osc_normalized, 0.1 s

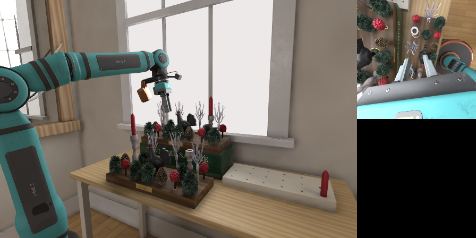R 515 -112 358, 9 -17 -98, -89 -45 0, 35. Camera -162 -694 445, 78 60 -15, 61 -79 -2

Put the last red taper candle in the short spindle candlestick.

[0.047, -0.138, -0.024, 0.011, 0.006, -0.014, 0.37]
